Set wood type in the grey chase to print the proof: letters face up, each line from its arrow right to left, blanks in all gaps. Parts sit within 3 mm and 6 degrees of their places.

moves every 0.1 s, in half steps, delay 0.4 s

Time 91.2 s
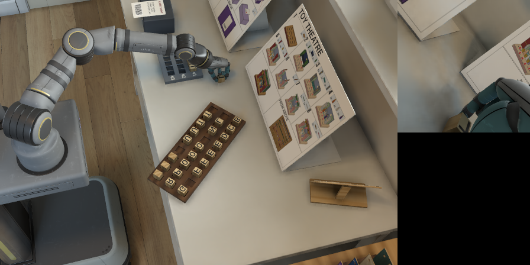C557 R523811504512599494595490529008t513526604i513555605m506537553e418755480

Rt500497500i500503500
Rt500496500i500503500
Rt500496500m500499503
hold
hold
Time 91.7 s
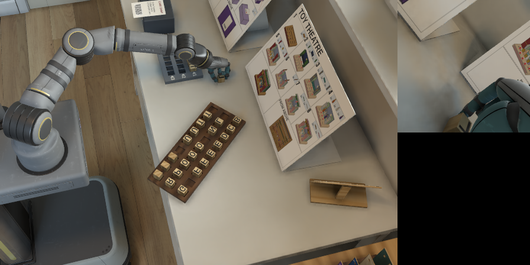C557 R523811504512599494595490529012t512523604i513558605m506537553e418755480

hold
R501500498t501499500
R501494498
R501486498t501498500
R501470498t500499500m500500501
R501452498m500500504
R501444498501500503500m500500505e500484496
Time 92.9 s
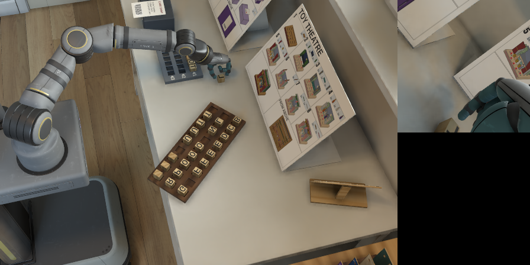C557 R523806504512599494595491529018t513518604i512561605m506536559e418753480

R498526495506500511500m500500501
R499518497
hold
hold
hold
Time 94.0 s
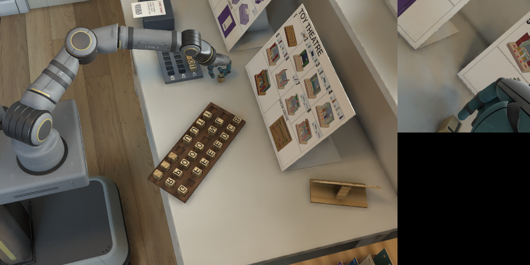C557 R522806504500600500596500528018t513518604i513561605m506536562e421751477

R503512499
hold
hold
hold
hold
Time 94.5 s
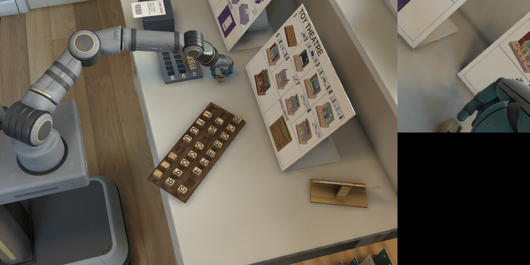C557 R524808504500600500596500528015t513520604i513559605m505536562e423753477

Rt500503500i500497500
Rt500505500i500495500
Ri500494500
Rt500504500i500494500
Rt500501500i500498500
Rt500504499i501495498m500500499
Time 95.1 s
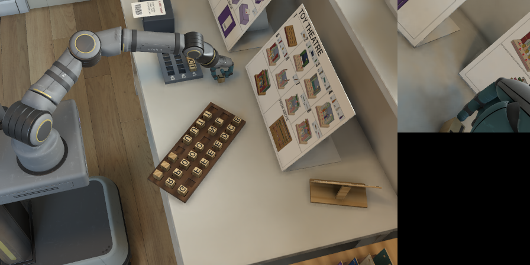C557 R524809504500600500596500528014t513520604i513558605m505536562e424753476

Rt501509498i502491497m500500497
Rt501511497i502490497
R501498498m500500497
R501488498t501511497i501490497m500500497
R499478497
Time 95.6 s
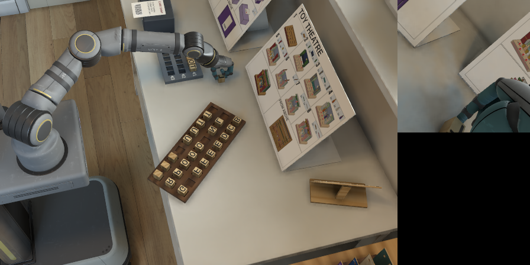C557 R524809504500600500596500528010t513523605i513554606m505536562e424753476

R497460501i501489497m500500497
R493446506
R477446523497500497500
R456454542495500491500m500500498e448492526
R434470563490500487500e423504537
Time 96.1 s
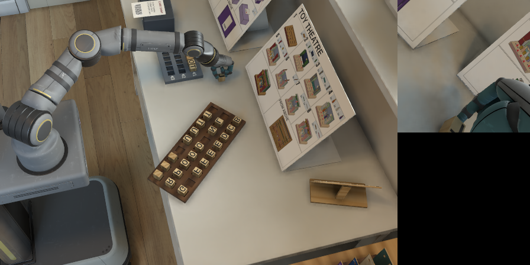C557 R524808504500600500596500528009t513524604i513554605m506536558e424753476

R416484580489500485500e406518542
R407492591488500482500m500501499
R401496595488500482500
R400502597488500482500
R404506594488500482500
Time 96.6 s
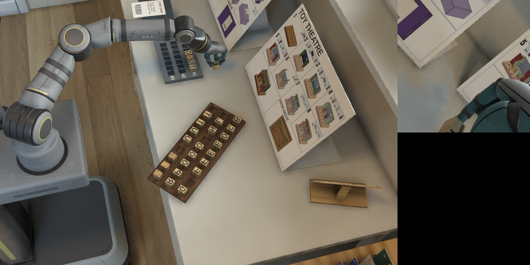C557 R517799511505600497596496529009t513524604i513554605m506536554e417750479

R421510577489500485500
R442514556492500488500
R467512532495500491500
R483506514
hold
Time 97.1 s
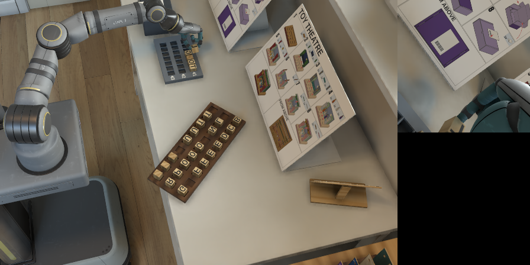C557 R498799529517598489595487529009t513524604i513554605m506537553e399756486

hold
hold
hold
R501510498500502500500
R503520499500504500500
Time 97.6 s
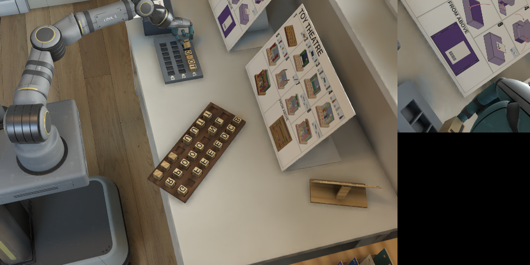C557 R492800535522597486594483529009t513524604i513554605m506537553e393761487

R503526499
R503524499e500518500
R498518499e497516501
R496514500501500503500e497514501
R498510499508500512500e507494499
R504510495515500522500
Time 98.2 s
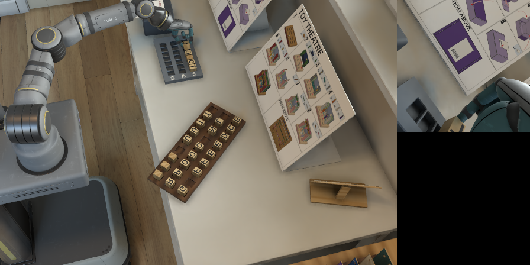C557 R493803535521597485595483528009t513524604i513554605m506537553e394762487

R510514491522500531500
R514516488526500537500
R510512491521500528500
hold
hold
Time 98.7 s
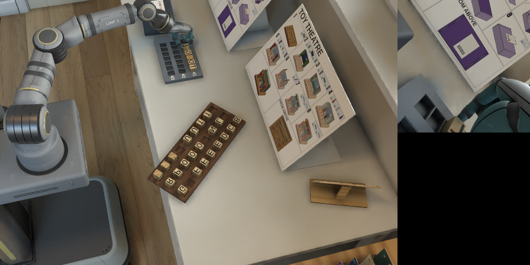C557 R492806535515598490596488527009t513524604i513554605m506537553e395763487

hold
hold
Rt501507498i501492497m500500499
Rt500503499i500497499m500500499
Rt500499500i500501500m500500501
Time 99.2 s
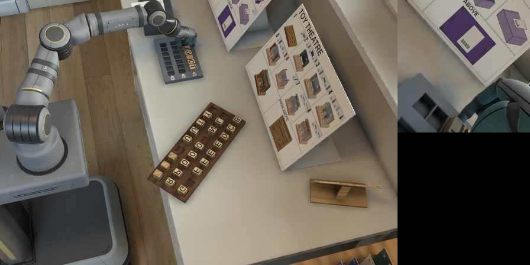C557 R493808534501600500596500527009t513524604i513554605m506537553e400757486

Rt500499500i500501500m500500501
Rt500498500i500502500
Rt500498500i500502500
Rt500498500
Ri500502500m500500502
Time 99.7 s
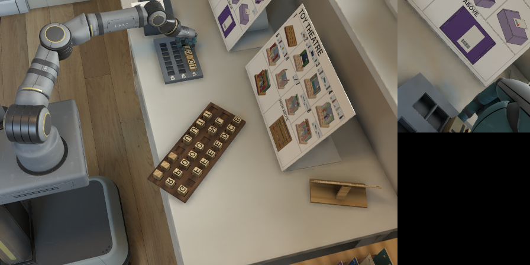C557 R493808534500600500596500527011t512523604i513555605m506537553e400757486

Rm500499505
Rm500500505
Rm500500505
Rm500500502
Rm500500502
Rm499500502
hold
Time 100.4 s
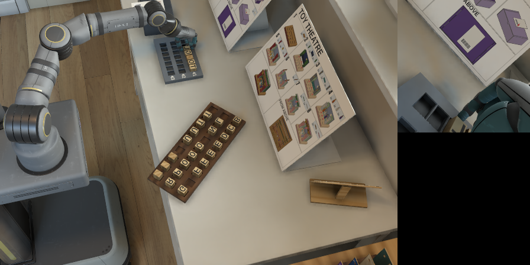C557 R493808534500600500596500527014t512521604i513559605m506537558e400757486

R501496498
R501488498m500500501
R501476498
R502464496
R502458490500502500500
R503460467500508500500
R506470440500518500500
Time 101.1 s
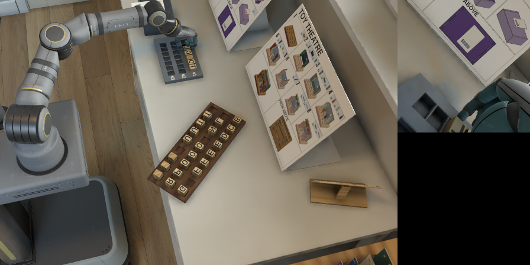C557 R493808534500600500596500527015t512521604i513559605m505537562e400757485

R509480408500526500500e470484500
R510490385500532500500e470484500
R511496372499536502500e468490499
R512498366499536502500e477490499
R510498363499536502500
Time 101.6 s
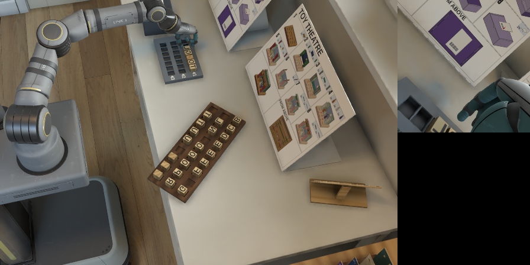C557 R494801530500600500597500523015t512521604i513559605m505536562e399753485

R511498361500536500500
R511500361500538500500
R512500364500538500500e503496499
R512500364500538500500e509500499
R512500364499536502500e518500499
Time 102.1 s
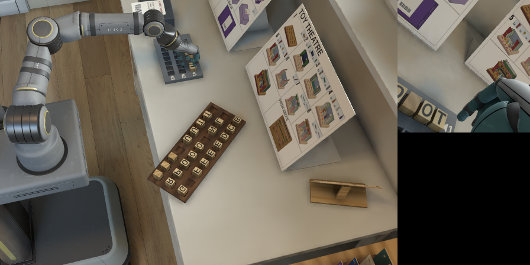C557 R496800506500600500600500501015t512521604i513559605m505536562e394750485

R512500364499536502500
R511500361497536501500
R511504361498538499500
R511510368498536499500e539502495
R509516391500532500500e536510498
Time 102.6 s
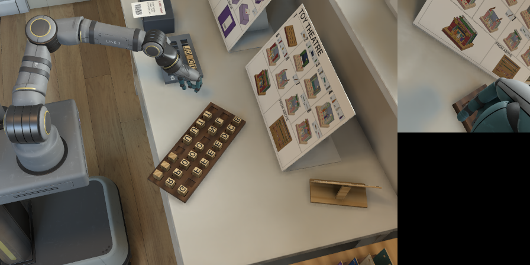C557 R499800480500600501597500476015t512521604i513559605m505536562e394749484

R508518421500524500500
R504514454500516500500
R503508477
hold
hold
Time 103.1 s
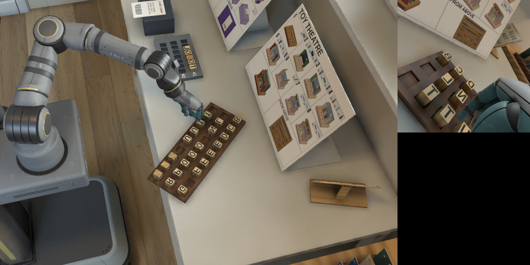C557 R501801454500600500588500453015t512521604i513559605m505536562e401748483

hold
hold
R507508494500504500500t501498500i500501500
R512516492500506500500
R514520493
R511520494
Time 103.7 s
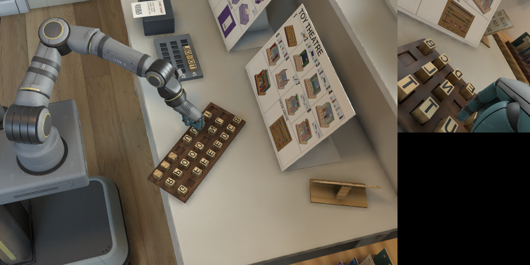C557 R502803449500600500585500447015t512521604i513559605m505536562e403749483

R506516496
R501512498
hold
hold
hold
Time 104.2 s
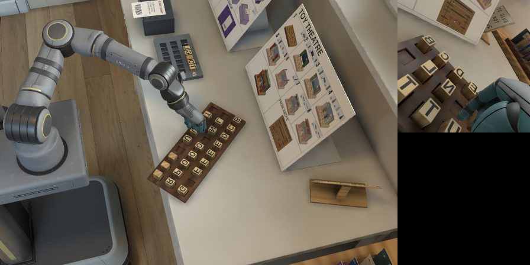C557 R503806448500600500583500445017t513519604i513560605m505537562e405751483

R501500498
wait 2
Rt500504500i500495500
hold
Rt500504500i500494500
Rt499503500i500494500
Rt499503500i500494500
Rt500502500i500496499
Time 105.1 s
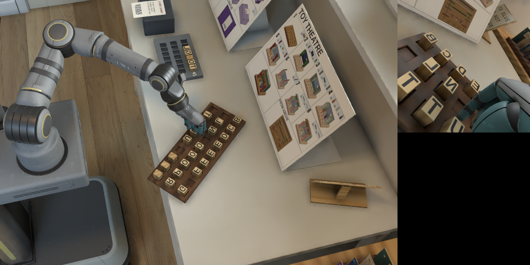C557 R503807448500600500583500445016t513519604i513559605m505537562e406751483

Rt501507498i501494497m500500498
Rt502511497i502490496m500500497
R501494498
R501486498t501511497m500500497
R502470501i501490497
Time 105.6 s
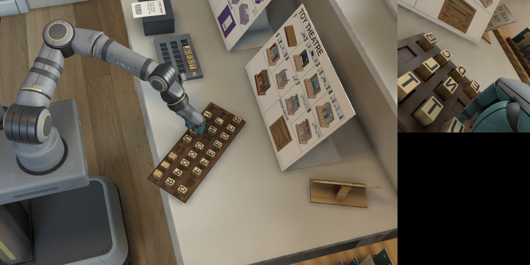C557 R503807448500600500583500445011t512522605i513553606m505537562e406751483

R500456504m500500497
R498452521498496499500
R495458548496486498500e472498505
R490472580493476497500m500500498e459508511
R486484609491470496500e449514513
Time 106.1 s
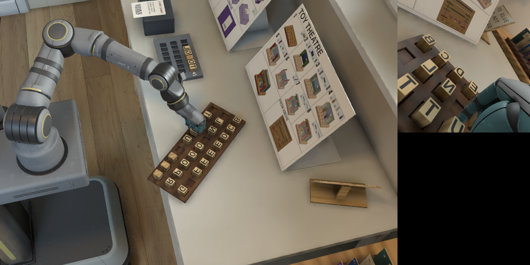C557 R503806447500600500583500445009t513523604i513553605m505537559e406751483

R484494630492466494500e443518512
R483498643492462494500m500500498e448520510
R481500646492462494500e453522508
R481500646492462494500e460522507
R481500646492462494500e467522506
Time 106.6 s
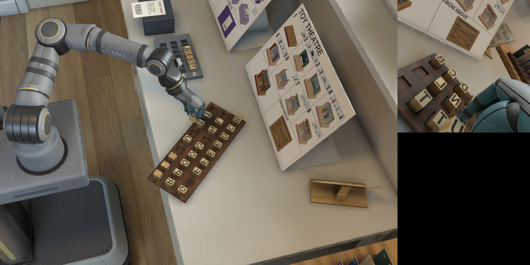C557 R502798458502600497588497453009t513523604i513553605m505537555e400750484

R481500646492462494500e474522504
R479500647490460493500e485520504
R479500646490460493500e494520504
R479500646492460494500e503516503
R479500646492462494500e512518503
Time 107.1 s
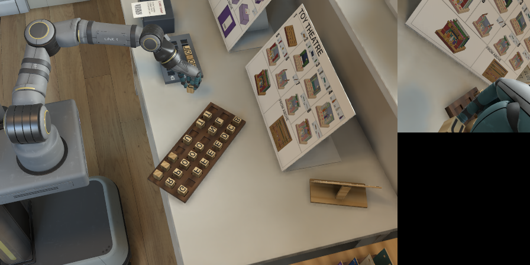C557 R498798486507599492597491477009t513523604i513553605m505537553e391755486

R481502646492462494500e523520503
R481504646492462494500e533524503
R483508627492464494500
R486514599493470497500
R490514563494478498500
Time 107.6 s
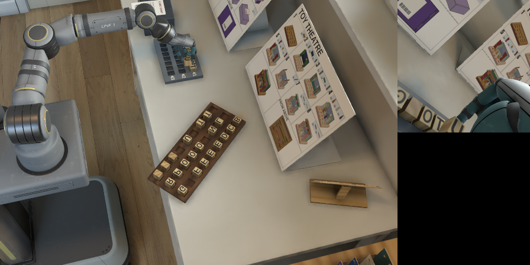C557 R495798512513598488599487502009t513523604i513553605m505537553e390759486

R497510533
R498504514
hold
hold
hold
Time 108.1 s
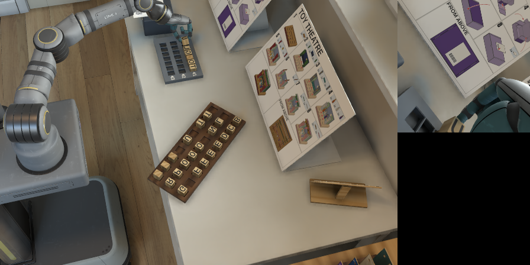C557 R491800538520597485595484526009t513523604i513553605m505537553e396762487

R503508497503502499500
R503518497
R503524497
R503522499500502500500
R500516500
